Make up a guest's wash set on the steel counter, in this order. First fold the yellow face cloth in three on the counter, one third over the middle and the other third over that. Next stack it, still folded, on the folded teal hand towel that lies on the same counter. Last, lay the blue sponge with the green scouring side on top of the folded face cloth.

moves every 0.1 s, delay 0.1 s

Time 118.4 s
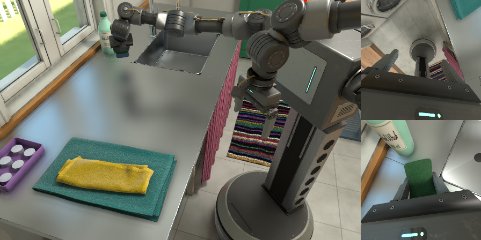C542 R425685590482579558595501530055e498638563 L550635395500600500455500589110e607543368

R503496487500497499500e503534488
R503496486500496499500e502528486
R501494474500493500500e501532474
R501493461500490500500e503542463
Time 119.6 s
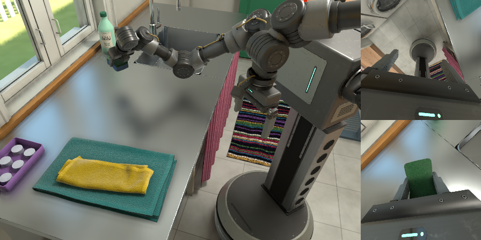C542 R427676539459580545574500568055e506676537 L549635395500600500455500589110e607543368

R503493437500484501500e500504483
R503494437500484500500e498502478
R502494438500484500500
R502496437500485500500
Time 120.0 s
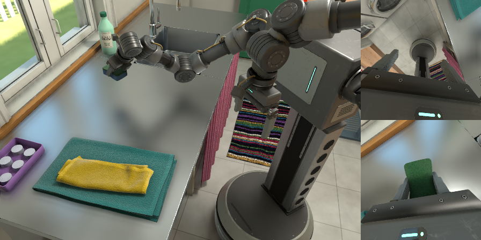C542 R428674516451580535558500581055e506677529 L550635394500600500455500589110e607543368

R502497437500485500500
R503498437500484500500
R503498436499484500500
R504500436499484500500
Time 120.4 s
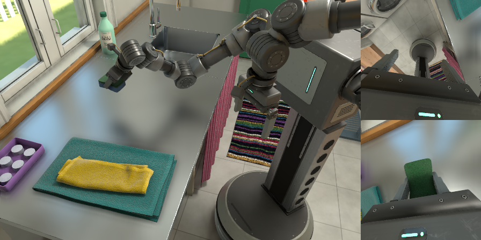C542 R429673492445579525540500592055e506677516 L550635394500600500455500589110e607543368

R503501437500484500500
R504502437500484500500
R503503437500484500500
R504504437499485500500
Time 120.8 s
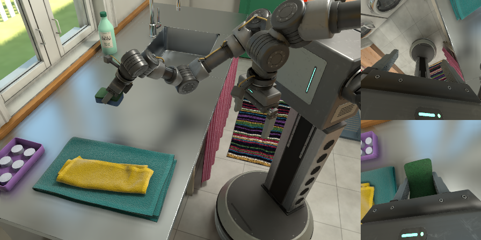C542 R430674471441580514523499597055e506676507 L550635394500600500455500589110e607543368

R504505437499484500500
R505506436499484500500
R504506437500484500500
R504506437500485500500
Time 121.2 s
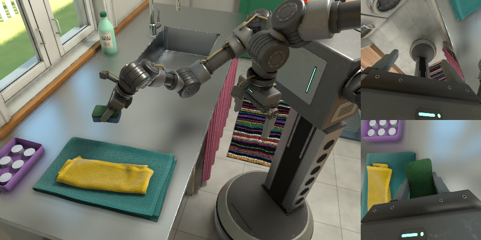C542 R432676444440580501501500600055e507671494 L550635394500600500455500589110e607543368

R504506438500484500500
R505507437499484500500
R505507437499484500500
R505507437499484500500
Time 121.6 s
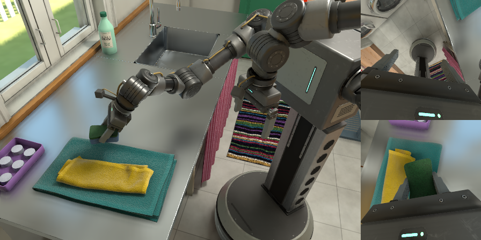C542 R434679420441580489481500598055e508663483 L550635394500600500455500589110e607543368

R504505441499485500500
R504505450499488500500e505476474
R503503466500491501500
R502502483
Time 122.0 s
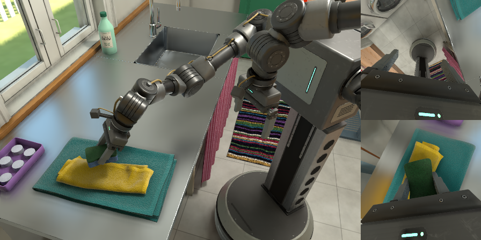C542 R435681402444580480466500594055e508655475 L550635394500600500455500589110e607543368

hold
R499500501499500500500
hold
R500501501
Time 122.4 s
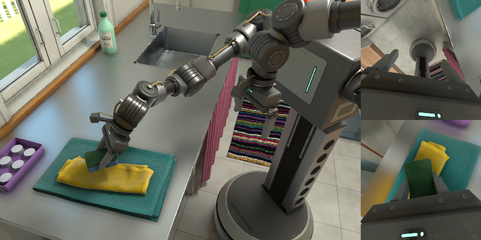C542 R435681400443579478463500593055e509653473 L550635395500600500455500589110e607543368

R500510500
R500520500
R500526500
R500523500
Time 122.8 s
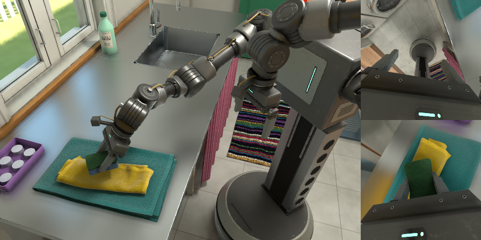C542 R435687400443579478463500593055e509655474 L550635394500600500455500589110e607543368

R500520501
R500516501500500500530
R500510500
hold
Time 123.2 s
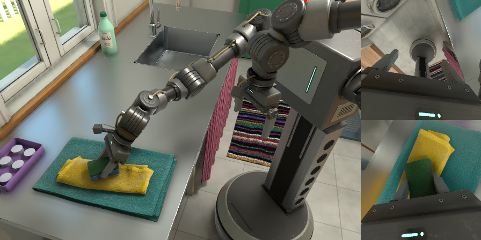C542 R435693400444580478463500593063e510657474 L550635394500600500455500589110e607543368

hold
hold
hold
R502497501
R507483502
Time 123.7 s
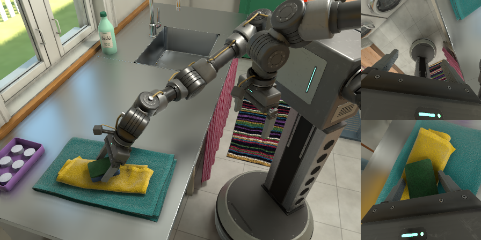C542 R435693400444579478463500593085e510657474 L550635394500600500455500589110e607543368

R512467505
R515452506
R516447507
R515443506
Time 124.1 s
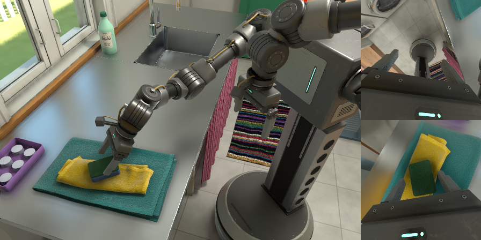C542 R439681401443579478463500593085e510658475 L550635394500600500455500589110e607543368

R513444505
R511450504
R509460503
R506477502
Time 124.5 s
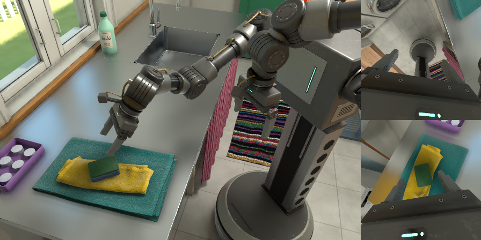C542 R444663403443579478463500593085e511654471 L550635394500600500455500589110e607543368

R502490501
hold
hold
hold
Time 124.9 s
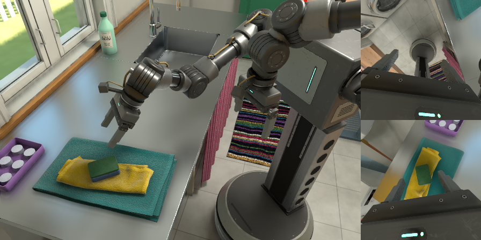C542 R445657404444579478463500593085e511652469 L550635394500600500455500589110e607543368

hold
hold
hold
hold
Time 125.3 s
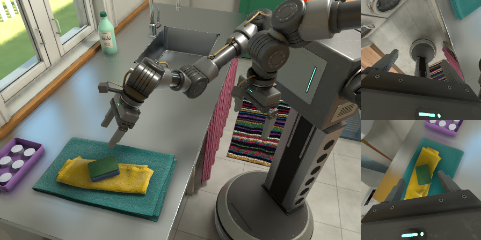C542 R445657404444579478463500593085e511652469 L550635394500600500455500589110e607543368

hold
hold
hold
hold
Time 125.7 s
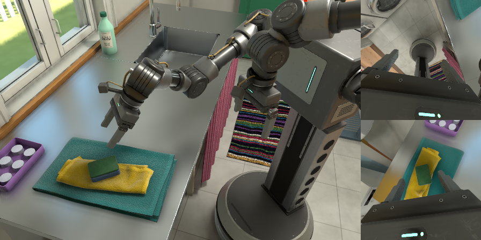C542 R445657404444580478463500593085e511652469 L550635394500600500455500589110e607543368

done
